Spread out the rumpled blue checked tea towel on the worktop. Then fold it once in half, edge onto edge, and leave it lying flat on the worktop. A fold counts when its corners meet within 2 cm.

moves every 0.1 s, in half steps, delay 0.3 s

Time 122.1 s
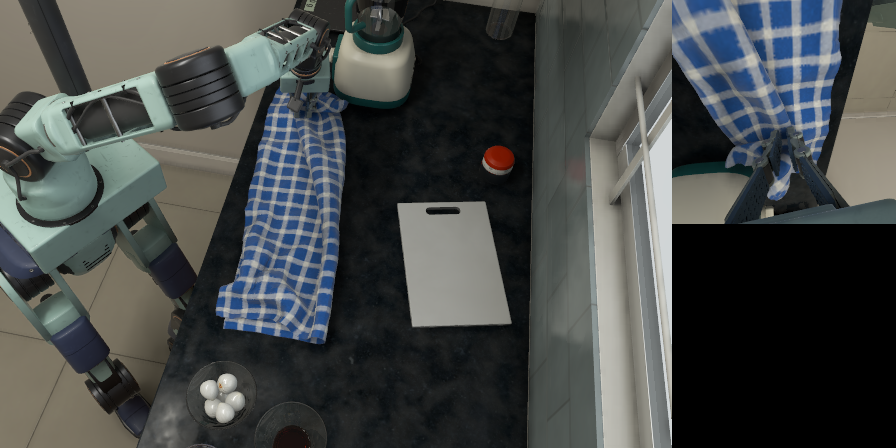C556 R486749493495596527400497492012e459644402

R472500534496490502500
R472502534498490500500
R476500528498492500500
R479498521498494500500
R487490515496500500500
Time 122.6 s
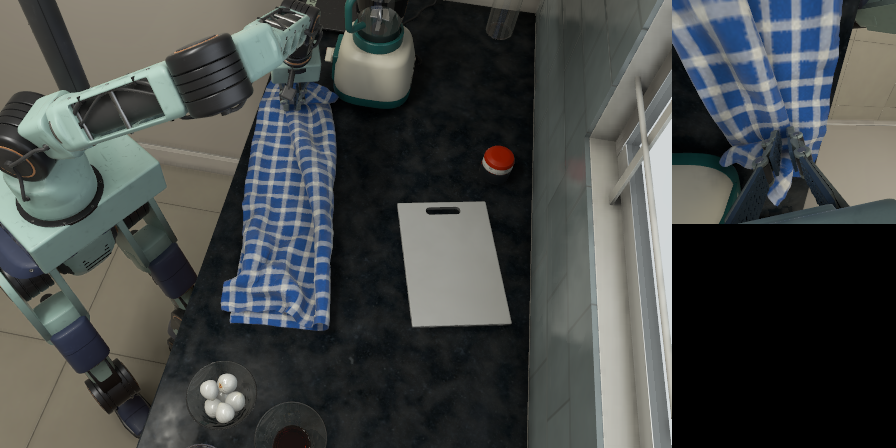C556 R479750501492597523401496484012e460644410

R492478507494506500500
R494462504490512501500
R494450500488516499500
R496444496486518497500e473462518
R495448492486518497500
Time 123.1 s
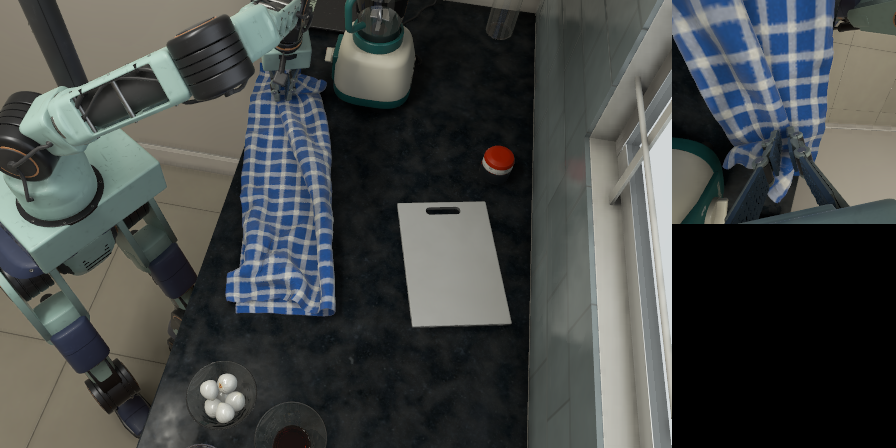C556 R475746506492598519401495484012e458641416

R498460494490514499500
R498472496492510499500
R500488498
hold
hold
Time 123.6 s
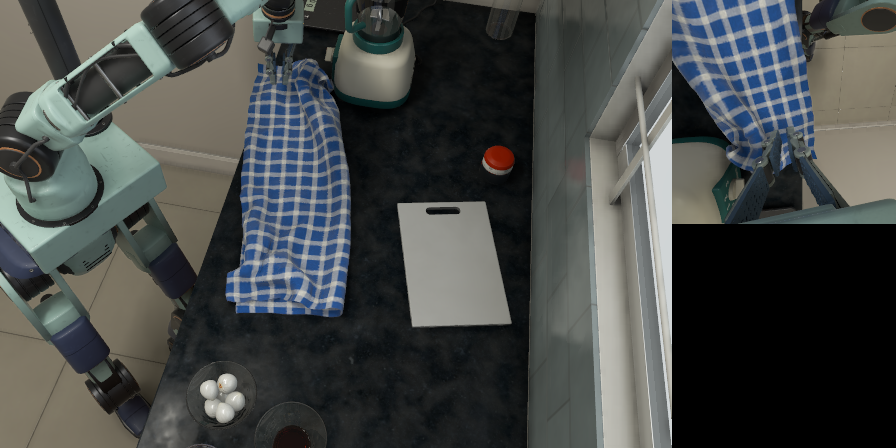C556 R474733505496600509400496499012e452632420

hold
hold
R501498484500500500540
R502496464500502500540
R502496440500502500540
R505496420498502500536
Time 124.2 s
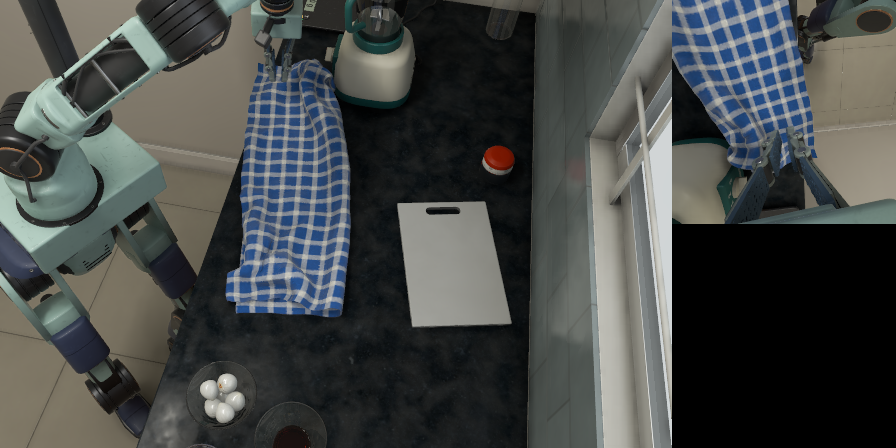C556 R474732504497600508400497501012e451631420

R506494405
R505492399498502500500e467480426
R505494395e463482426
R505494393496502500500e457482431
R503494396496502500500e456484437
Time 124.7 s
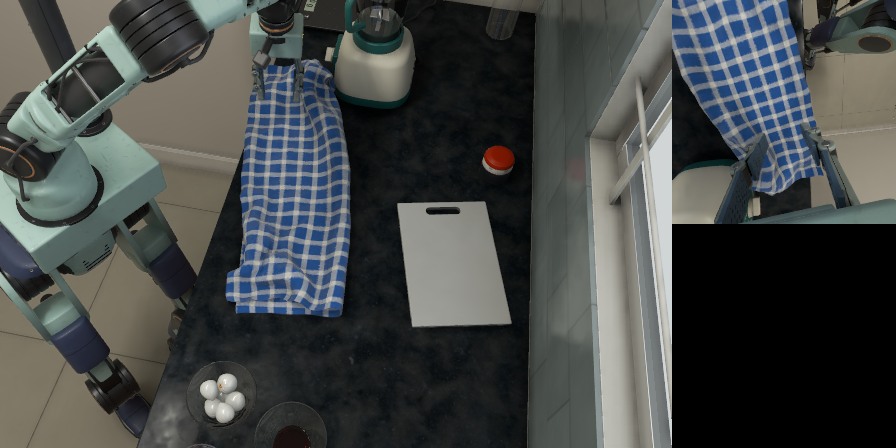C556 R475731484497600507400497502060e444625403

R501496396496502500500e452486439
R501498394e450488441
R501500394496502500500e448490443
R499502396e448494447
R495504396496502500500e446496449
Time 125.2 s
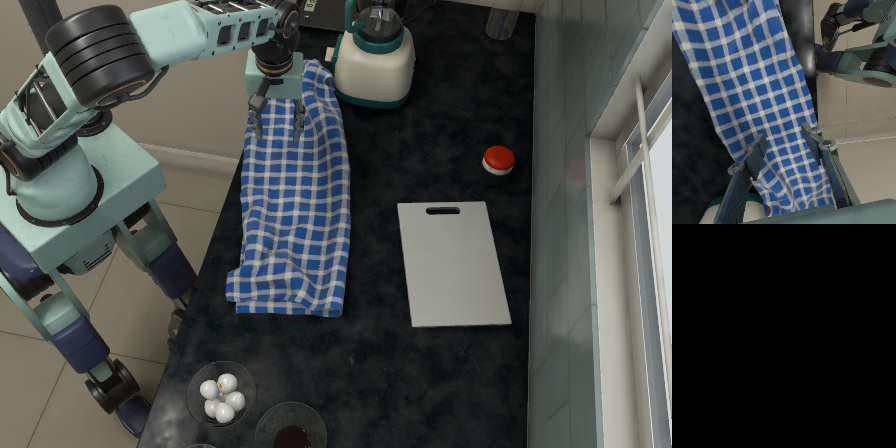C556 R475729454498600505400498505060e430620384

R495504396e447498453
R495504396496502500500e447500455
R495506394496504498500e447504457
R493506394
R493506394496502500500
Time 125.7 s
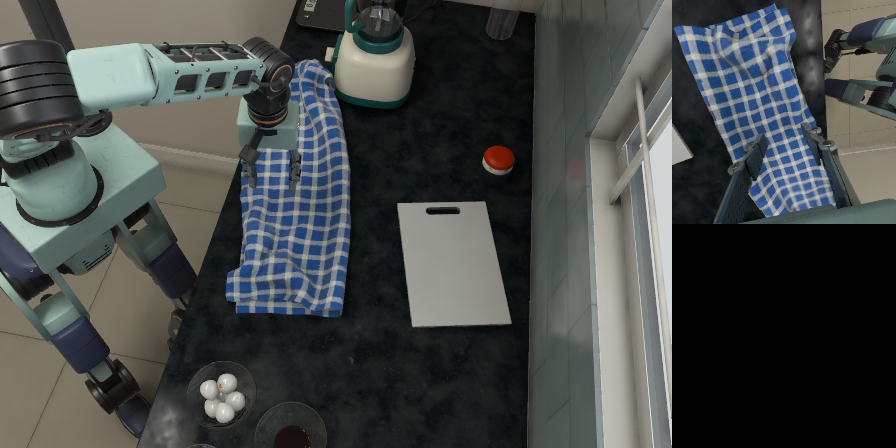C556 R474730425498600504400498506060e415620370

R493506396496502500500
R494506406
R494504412496502498500
R496504434
R497502458498502500500
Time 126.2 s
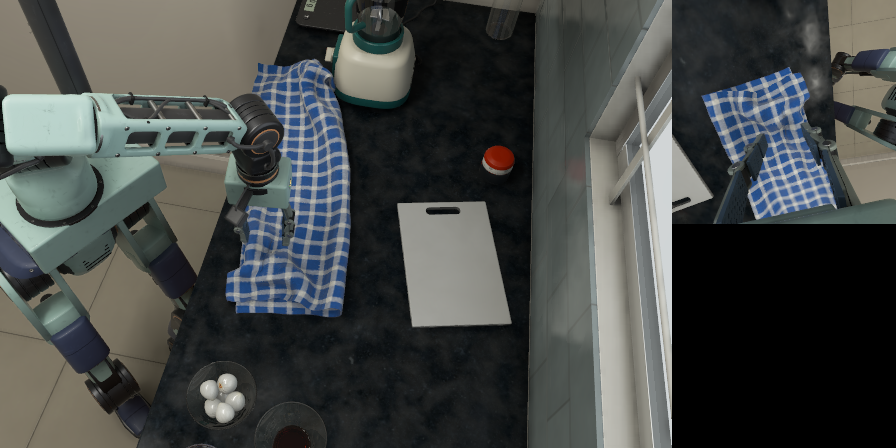C556 R472731397499600502400499509060e401622360

R501502478
hold
hold
hold
R502502498500496500533
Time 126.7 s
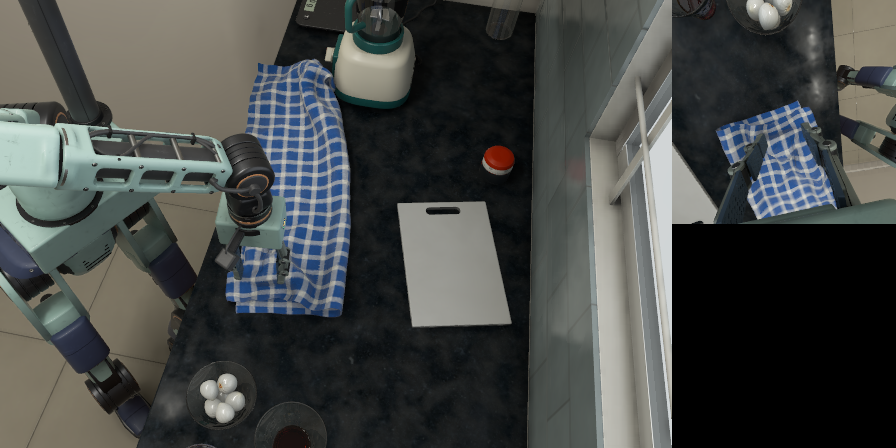C556 R471732383500600501400500510060e397624357

R504508496500490500500
R507514491500482498500e505520482
R509518489500478498500
R509522485500474498500
R511524485498470498500
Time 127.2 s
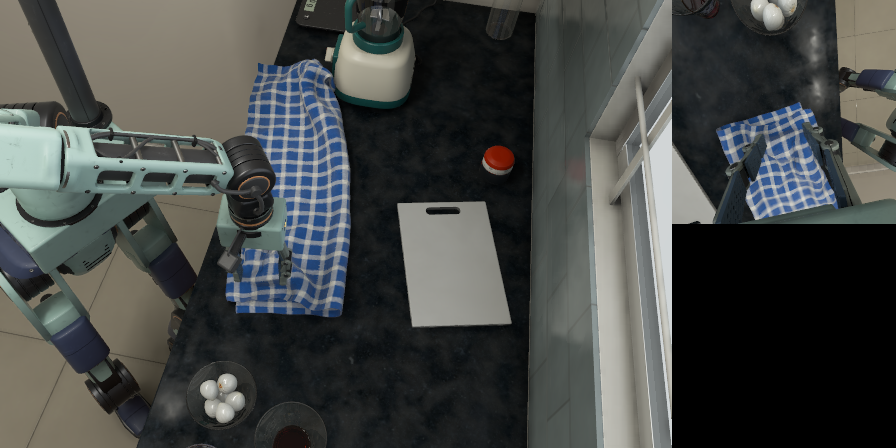C556 R472733382500600500400500504075e398626355

R509526489498474498500
R507530491500482500500
R506540494500490500500
R504548496
R500540500e513520489
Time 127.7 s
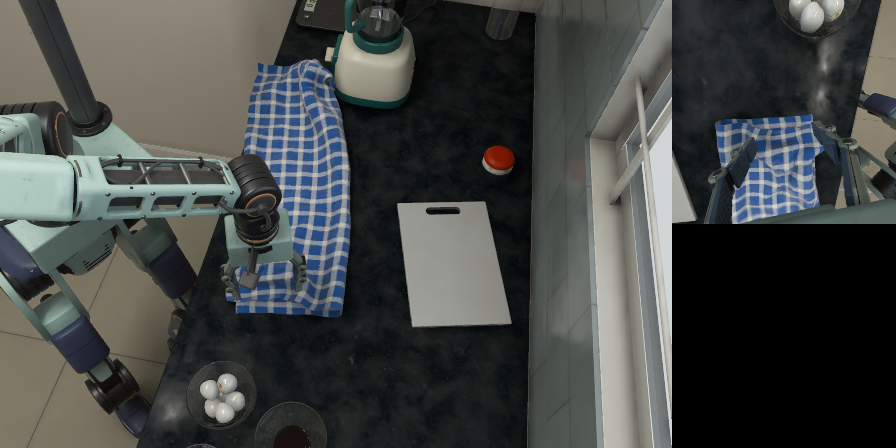C556 R474740379501600500402501480093e401632350

R500530500500500498500
R500522500
R500518502
R500512500
hold
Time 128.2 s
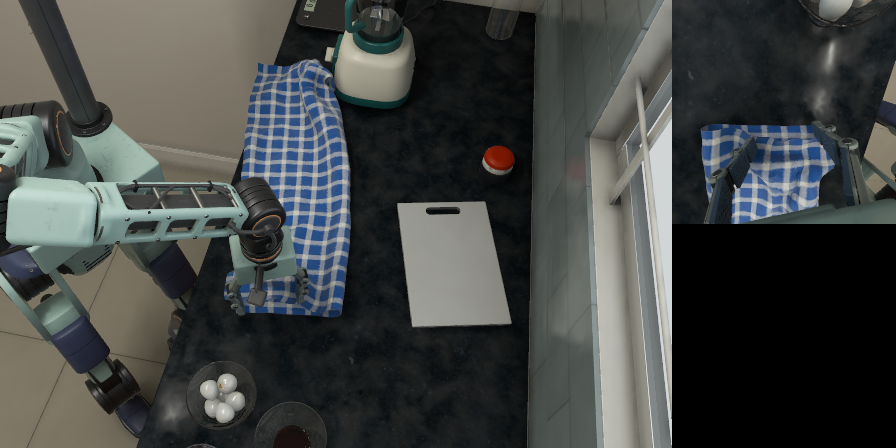C556 R475750378501600500403501477093e404637348

hold
R508508499500504500500
R518514499500510500516
R524518496502512498500
R522522497502512498531
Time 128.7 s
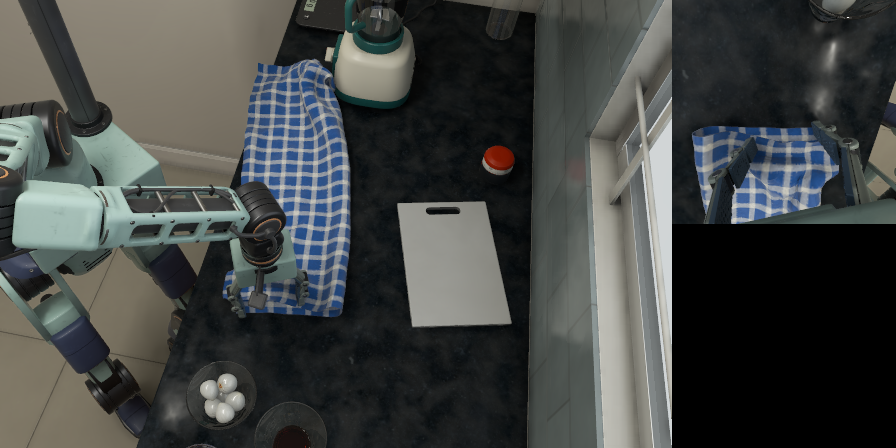C556 R475752378501600500403501477094e406638348

R514518497
hold
hold
hold
hold
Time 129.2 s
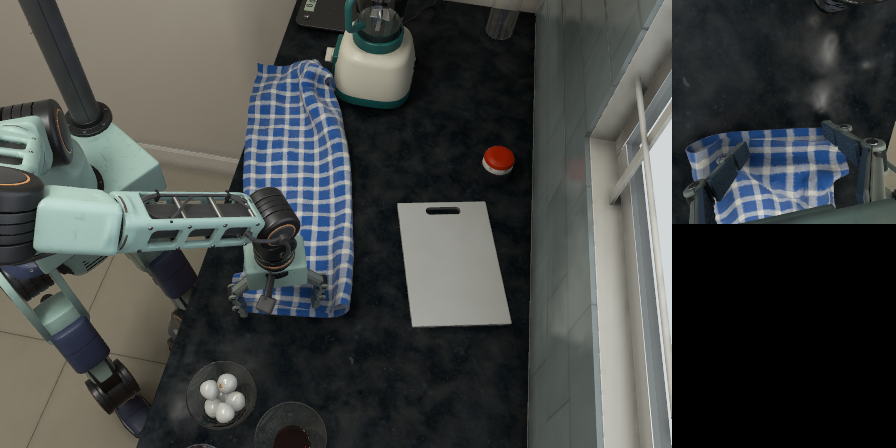C556 R479755378500600500401500485127e410640348

hold
hold
hold
hold
hold
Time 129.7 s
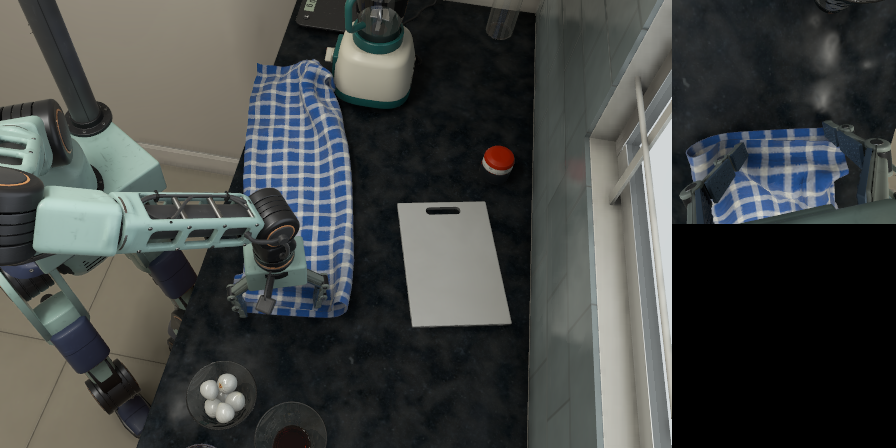C556 R479755378501600500401501485126e410640348

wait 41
R500484500
R500462500
R500436498e473472510
R500422502e469468512
R495444510500506500500e477472514
R487474521500510500500
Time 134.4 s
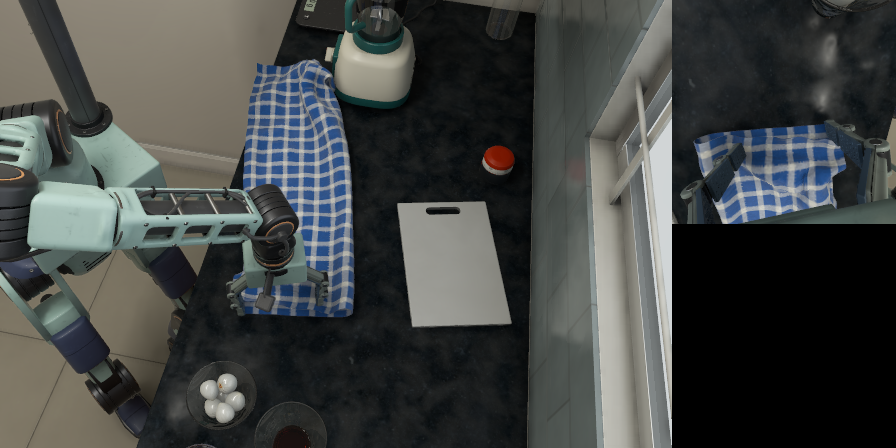C556 R479749378501600500401501486127e406636349

R480486531500514502500
R477484540500516502500
R480484535500516502500
R486488525500518500500
R491494515502544500500
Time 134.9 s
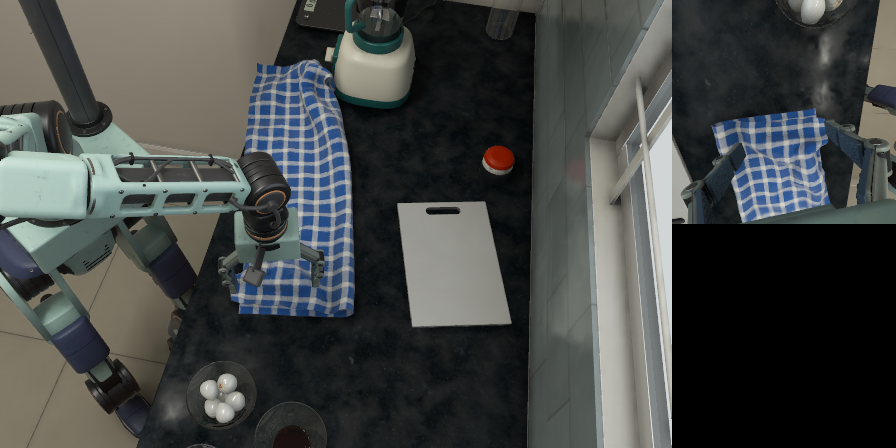C556 R476738383501600500400501494127e402628354

R496498504502576502500e504474530
R500500500502594502500
R502502500500602500500
R500500500500598500500e509470545
R500500502500586500469
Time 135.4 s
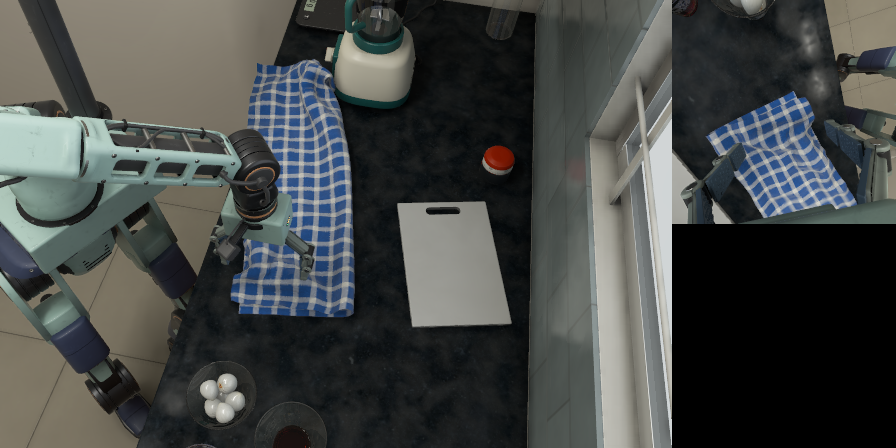C556 R473736388500600500408500539127e402620363

R496502506500558500500
R493504516500530500500
R488506527500522500500
R484510535500526500500
R484512533498528500500
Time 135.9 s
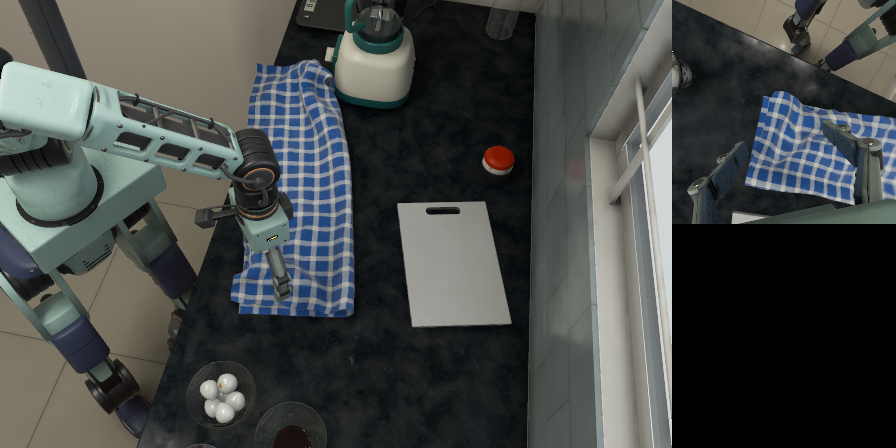C556 R473736389500600499459501591107e404614373

R486520529498528500500
R491536523500518500500
R495550514e533520486
R496550506
R498540502
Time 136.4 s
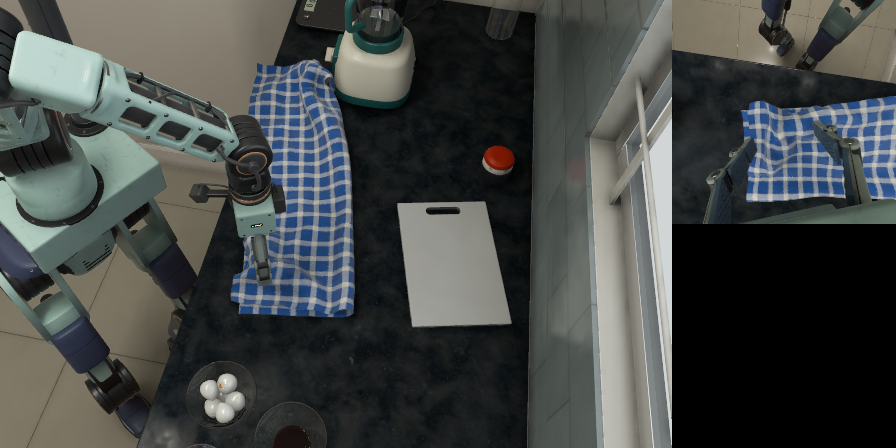C556 R469740397500600498483502598096e408611380

R500530500
R500522500
R502514494
R503512488500500500511
R503514482
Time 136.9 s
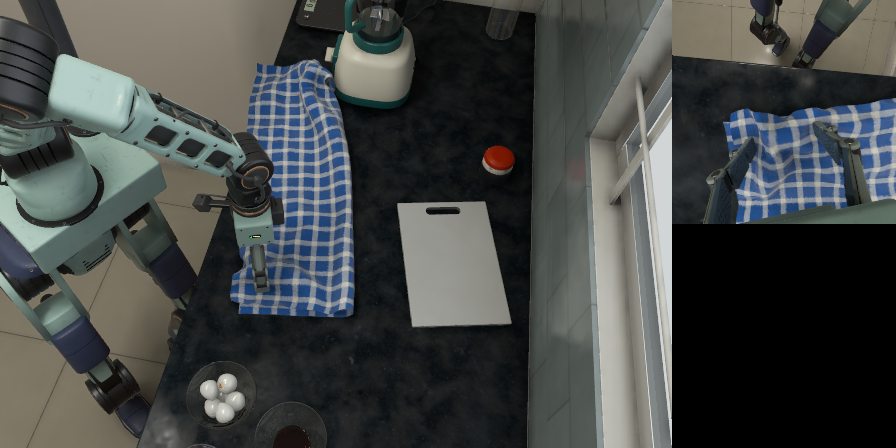C556 R469752399500600498483502599096e415616377

R503516482498500498520
hold
R502506496
hold
R500500498
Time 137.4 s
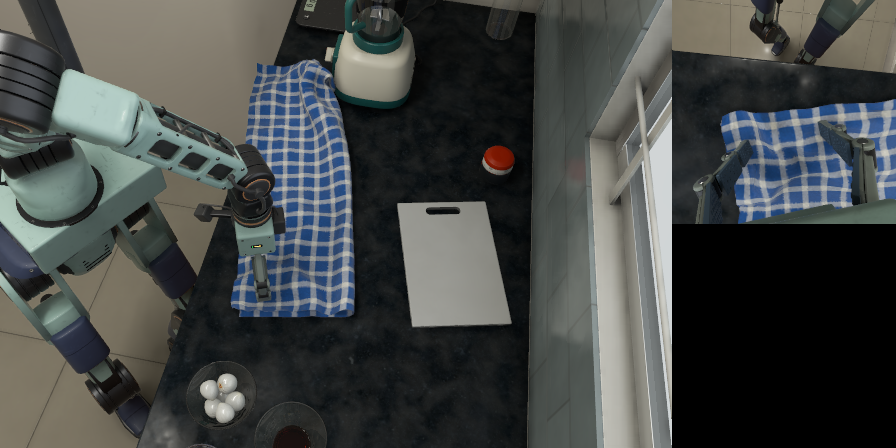C556 R469754396500600500483500599120e416618374

R500488498
R502472498
R500448500498500500500
R500432500
R500436500e459476515
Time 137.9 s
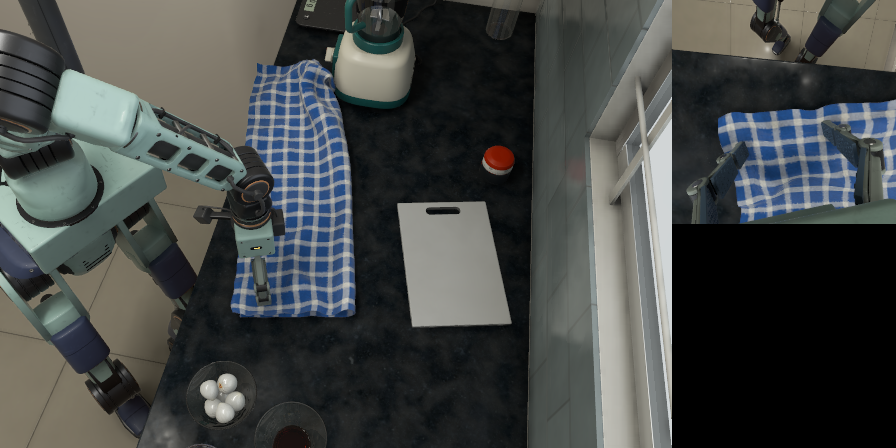C556 R469752396500600499483501599121e414616375

R500452500
R500476498
R500494500
hold
R500500500
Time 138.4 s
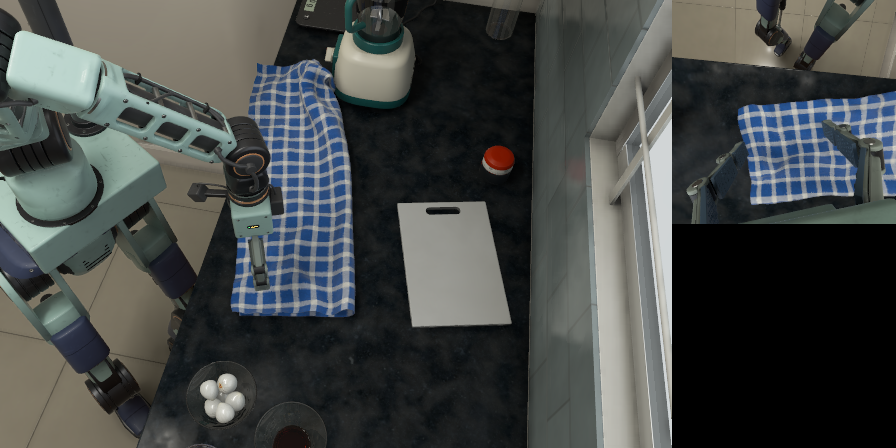C556 R469737396501600498483502599121e404610380

R500500502500500500460
R507504510500504500460
R515510519502508500460
R520516525502510502460
R518520527502510502460
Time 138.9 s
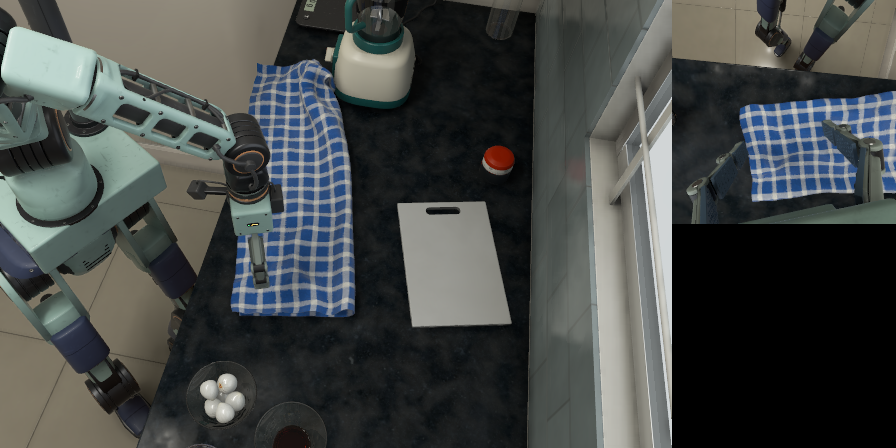C556 R469737396500600498484502599117e405610380

R516528525500508500500
R511534517500506500500
R509538509
R504536506
R500528502
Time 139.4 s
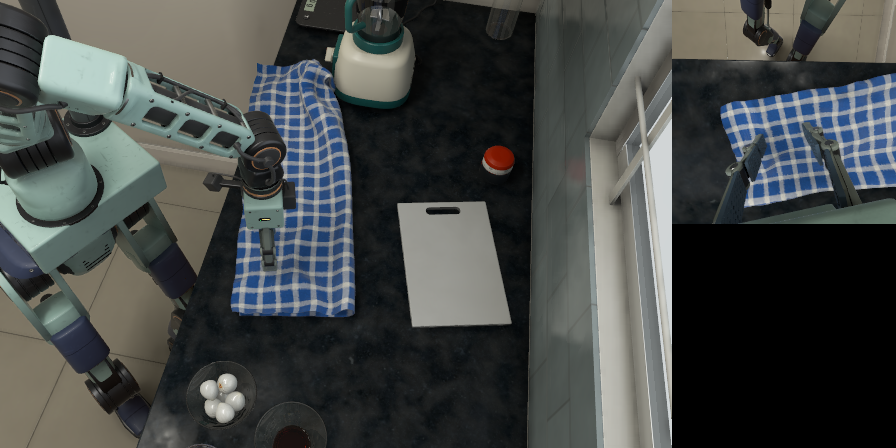C556 R474743403499600499492500600060e415614379

R500520498
R497512484
R494504468
R489504451500502498500e476502476
R486504439e470504472
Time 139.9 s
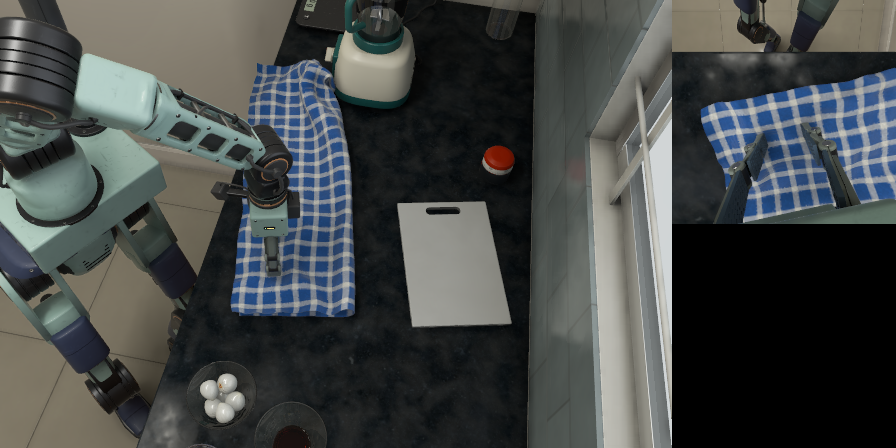C556 R475751403499600500493500600060e420617378

R485502433500502500500
R485502433
R485504433498502500500
R486502435498504500500
R488502445
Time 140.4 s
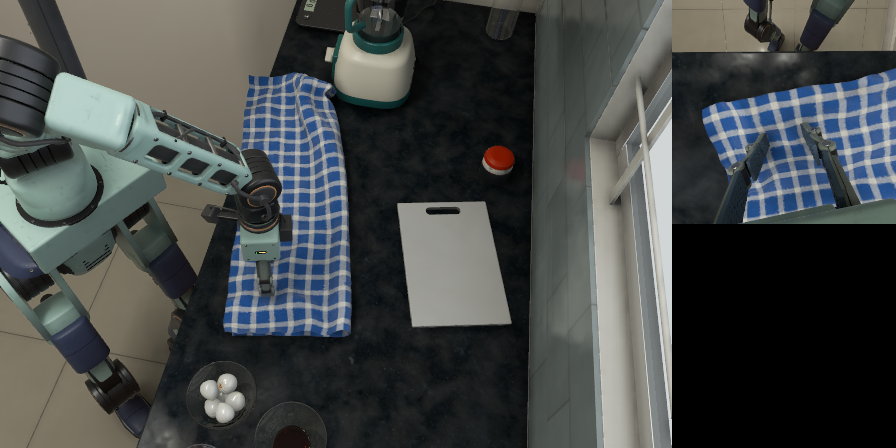C556 R472751389500600501494499600059e412618371

R491500458
R494486476
R497468492500498500500
R500442506500496500500
R503424516500494500500
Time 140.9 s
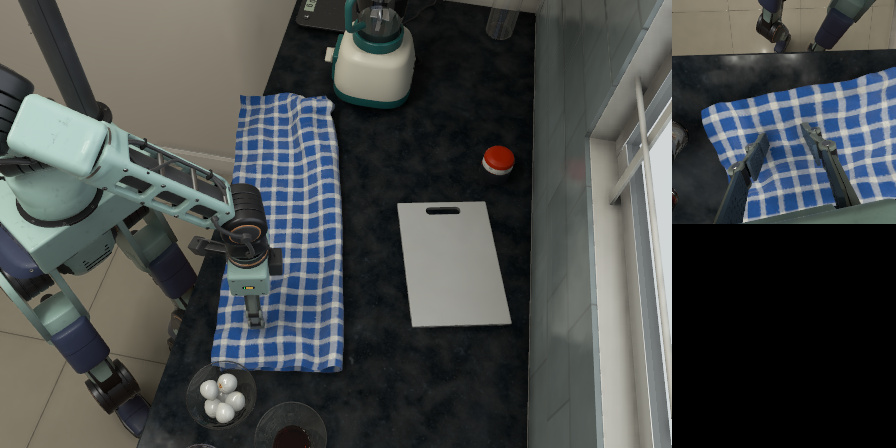C556 R469750375500600500496500600060e406618368

R505436538500482502500e476476528
R506454560500472502500e489486519
R509476578502466500500
R510490590504464500500
R510496594504464500500
